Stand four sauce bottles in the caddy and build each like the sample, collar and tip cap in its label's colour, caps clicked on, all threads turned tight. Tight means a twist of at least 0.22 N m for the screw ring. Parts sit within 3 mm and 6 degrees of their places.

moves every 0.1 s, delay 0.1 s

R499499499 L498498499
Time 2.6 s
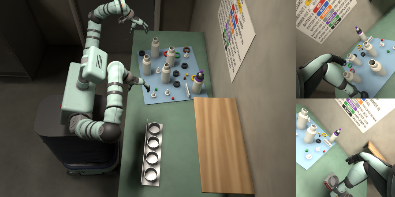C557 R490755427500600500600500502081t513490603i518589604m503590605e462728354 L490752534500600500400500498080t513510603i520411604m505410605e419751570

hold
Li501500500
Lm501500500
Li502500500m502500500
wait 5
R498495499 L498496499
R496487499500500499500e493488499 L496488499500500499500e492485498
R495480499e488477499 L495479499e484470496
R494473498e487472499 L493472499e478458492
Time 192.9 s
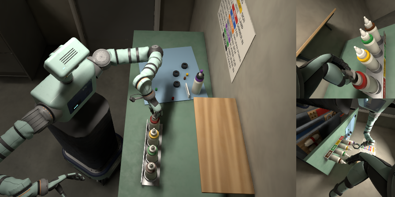C557 R424768306576553462544500590081t513490603i518589604m503590605e317761327 L512778403500600501424500565013t513474604i520448605m505448605e513751489

L499499504
L498500504
L499502502
L500504501
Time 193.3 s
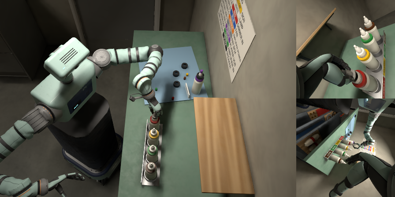C557 R424768307576553462544500590081t513490603i518589604m503590605e317761327 L512778404500600500424500565013t513474605i520448605m505448605e513751490

L499505501
L499505501
L500504502
L500502502
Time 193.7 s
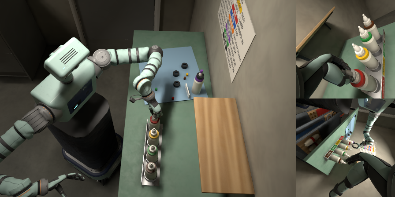C557 R424768306576553462544500590081t513490603i518589604m503590605e317761327 L512781404500600501424500565013t513474605i520448605m505448605e513753490

L499502501
L499502501
L500501501
hold
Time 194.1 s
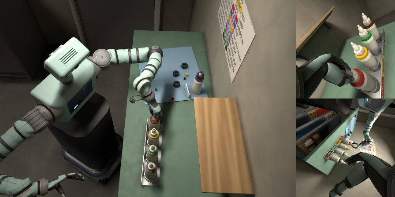C557 R424768307576553462544500590081t513490603i518589604m503590605e317761327 L512782404500600500424500565013t513474605i520448605m505448605e513753490

hold
Lt501492498i499505499m500504499
Lt500498500i500501500m500501500
Lt500501500i500499500m500499500
Lt500501500i500498500m500498500
Lt500502500i500498500m500498500
Lt500502500i500497500m500497500
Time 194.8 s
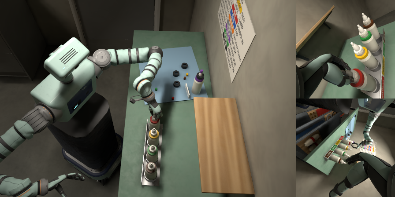C557 R424768306576553462544500590081t513490603i518589604m503590605e317761327 L512782404500600500424500565018t513477605i520446605m505445605e513754490

Lt500507500i500492500m500493500
Lt500511499i500485499m500488500
Lt500515499i500478499m500484500
Lt500514499i499478498m500484500
Lt500510500i500491500m500486500
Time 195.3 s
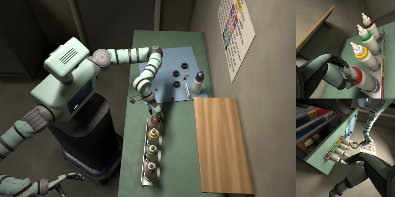C557 R424768306576553462544500590081t513490603i518589604m503590605e317761327 L512782404500600501424500565051t513491604i520425604m505429605e513754490

Li500500501m500494500
Lm501500500
Lm500503500
hold
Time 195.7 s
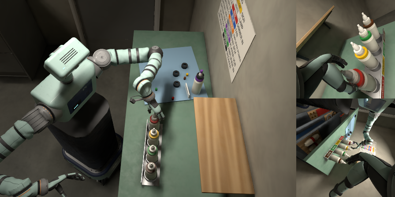C557 R424768306576553462544500590081t513490603i518589604m503590605e317761327 L512782404500600501424500565059t513496604i520424605m505424605e513754490

Li500501500m500501500
L499495502
L499485502
L500477503499502500500
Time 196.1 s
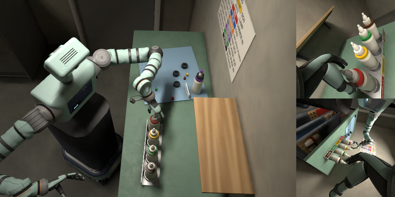C557 R424768306576553462544500590081t513490603i518589604m503590605e317761327 L512780404500600501424500565058t513496604i520425605m505425605e513752490

L503475508499506500500
L507478517500509500500
L514483530500512500500
L520490540500513500500e487507543
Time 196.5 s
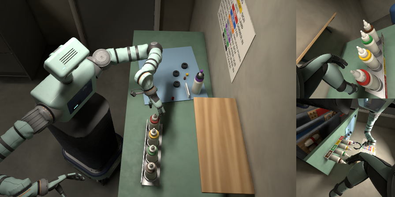C557 R424768306576553462544500590081t513490603i518589604m503590605e317761327 L515771411500600500433500575058t513496604i520425605m505425605e511749500

L524499544500513500500
L525507543501512500500
L525514541501510500500
L524519539500509500500
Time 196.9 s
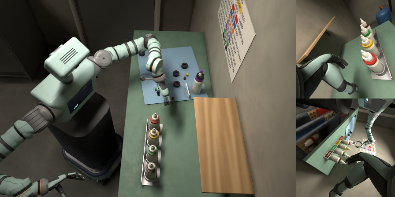C557 R424768307576553462544500590081t513490603i518589604m503590605e317761327 L525772427500600500447500585058t513496604i520425605m505425605e503752519

L523523538500508500500e480508528
L522526538501507500500e482510523
L520527538501505500500e483509520
L518528538501504500500
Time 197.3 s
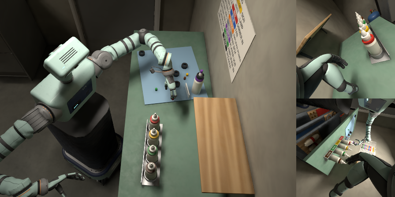C557 R424768307576553462544500590081t513490603i518589604m503590605e317760327 L537785446499600499457500591058t513496604i520425605m505425605e494756531

L517528538
L516528538501501499500
L514527539
L513526540501499500500
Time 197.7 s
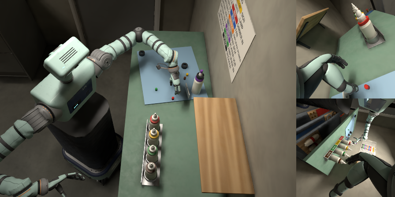C557 R424768307576553462544500590081t513490603i518589604m503590605e317760327 L544796461500600500460500592058t513496604i520425605m505425605e487760538

L512525541500498500500e486518510
L511523542500497500500
L510522541501495500500
L508519536501495500500
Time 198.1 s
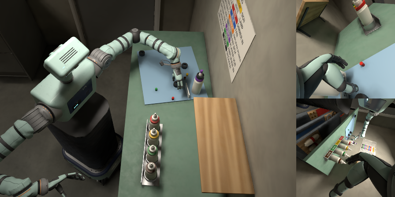C557 R424768307576553462544500590081t513490603i518589604m503590605e317760327 L550808479500600499456501590058t513496604i520425605m505425605e481766542

L504514526501496500500
L502509516501497500500
L500504507
hold
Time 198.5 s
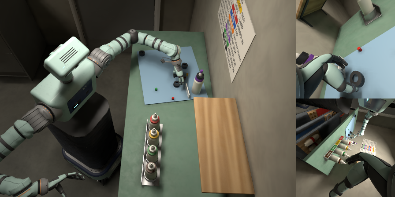C557 R424768307576553462544500590081t513490603i518589604m503590605e317760327 L552814489499600500452500587058t513496604i520425605m505425605e478769543

L499499500
hold
L499500500
L499506499
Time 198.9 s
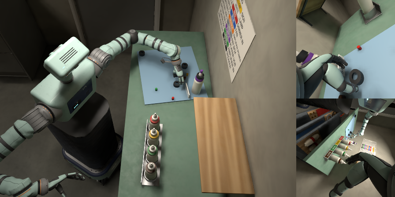C557 R424768307576553462544500590081t513490603i518589604m503590605e317760327 L552815489499600500452500587058t513496604i520425605m505425605e478769543

L499512498
L500516499500500499500
L500517500
L499513500
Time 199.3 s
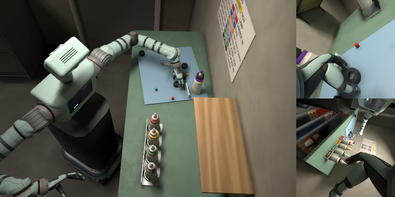C557 R425768307576553462544500590081t513490603i518589604m503590605e317760327 L552822489500600500452500588058t513496604i520425605m505425605e478774542

L499508500
L499504500
hold
hold
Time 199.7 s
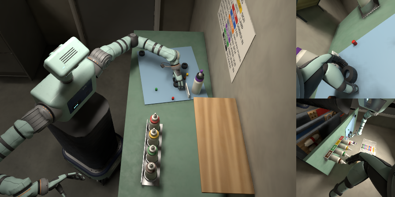C557 R424768307576553462544500590081t513490603i518589604m503590605e317760327 L552824489500600500452500588058t513496604i520425605m505425605e478776542

hold
hold
L499498501
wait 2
L499499501t500498500i500501500m500501500
Lt500495500i500505500m500505500
Lt500495500
Lt500495500i500505500m500505500
Lt500495500i500505500m500505500
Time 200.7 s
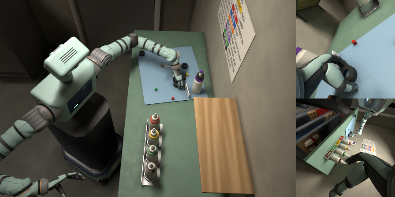C557 R424768307576553462544500590081t513490603i518589604m503590605e317760327 L552824489500600500452500587049t513491604i520430605m505430605e478776542

Lt500495500i500505500m500505500
Lt500496500i500505500m500505500
Lt500496500i500505500m500505500
Lt500501500i500502500m500501500
Lt500494499i500502499m500502499
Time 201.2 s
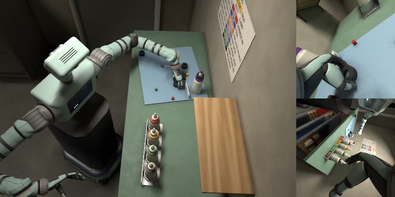C557 R424768307576553462544500590081t513490603i518589604m503590605e317760327 L552824489500600500452500588040t513488605i520436606m505436605e478776542

Lt501485498i500505499m500505498
Lt502478496i499509499m500509498
Li499509499m500509498
Lt501480495i499512498m500511497
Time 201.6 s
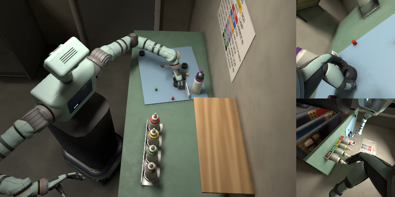C557 R424768307576553462544500590081t513490603i518589604m503590605e317760327 L552824489500600500452500588037t513485604i520436605m505436605e478776542

L499497500
L498492497500498500500
L497485491500497500500
L493480479500495500500
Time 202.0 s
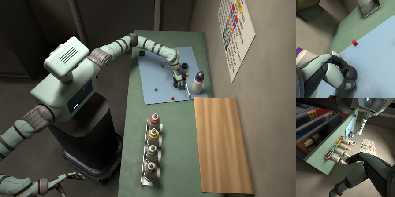C557 R425768307576553462544500590081t513490603i518589604m503590605e317760327 L552822488500600500450500587037t512486604i521436605m506436605e478773542

L489477466500492500500
L487475458500491500500
L486474455499491500500
L486474454499491500500t503480496i498511498e518485488
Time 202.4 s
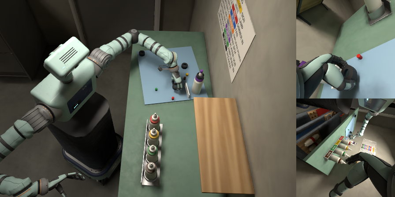C557 R424768307576553462545500590081t513490603i518589604m503590605e317760327 L547813472500600501440499580037t512486604i521436605m506436605e483763541

L487473454499492500500e521493483
L488472455499493500500
L488472455499494500500
L487473455499495500500
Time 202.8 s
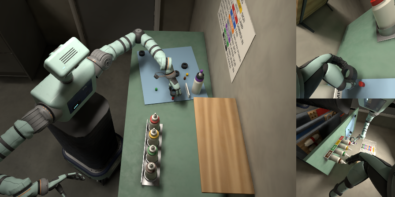C557 R425768307576553462545500590081t513490603i518589604m503590605e317760327 L542801452500600501431500572037t514486604i520436605m506436605e492761532

L487472455499495500500
L488473455499496500500
L487473455499497500500
L487473455500498500500
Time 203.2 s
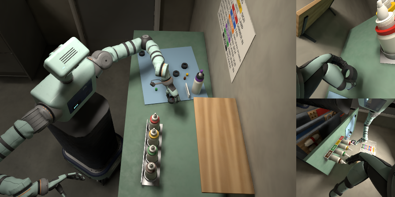C557 R424768307576553462545500590081t513490603i518589604m503590605e317760327 L536790432500600501426500567037t514486604i520437605m506437605e504762516

L487474454500498500500
L487475454
L487475454e515494449
L486476454
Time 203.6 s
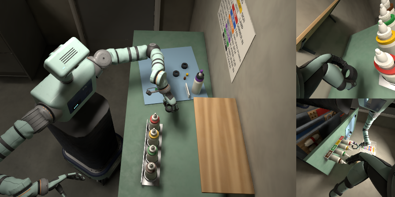C557 R424768307576553462545500590081t513490603i518589604m503590605e317760327 L531779411500600501424499565037t514486604i520437605m506437605e512758494

L486478454499501500500
L486479454499502500500t501479496m500510498
L485481453499503500500
L485483452499504499500
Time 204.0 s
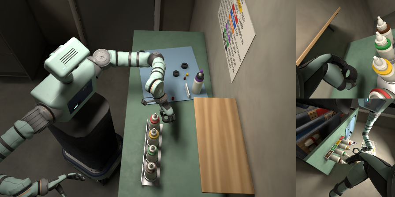C557 R424768306576553462545500590081t513490603i518589604m503590605e317761327 L523769387499600501426499567037t514486604i520437605m506436605e514752471

L485485452499504499500
L485488452499505500500
L484491452498506500500e484499453
L484495452498506500500
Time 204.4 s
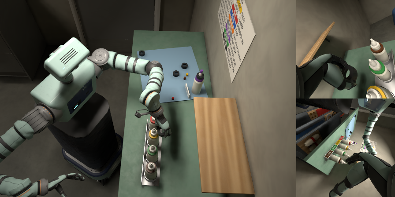C557 R424768306576553462545500590081t513490603i518589604m503590605e317760328 L517765367500600502430498572037t514486605i520437605m506436605e508748450

L483498452498507499500
L483505452499508499500
L484511454499509500500
L487518465498508500500
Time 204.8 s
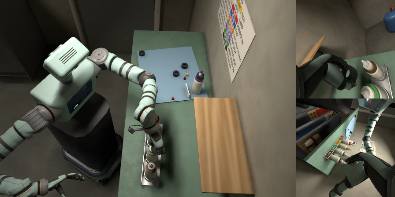C557 R424768306576553462545500590081t513490603i518589604m503590605e317760328 L509765345500600502439498579037t514486605i520437605m506436605e497747431

L492526480498507499500
L497527492498507499500
L500521499498505500500
L500512502499503500500
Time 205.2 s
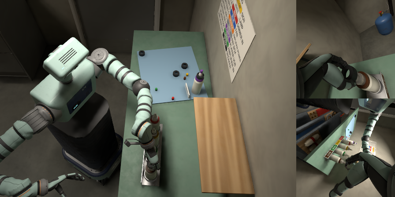C557 R424768306576553462545500590081t513490603i518589604m503590605e317760327 L506776336500600501447500585037t514486605i520437605m506436605e494753428

L500504502
hold
hold
hold
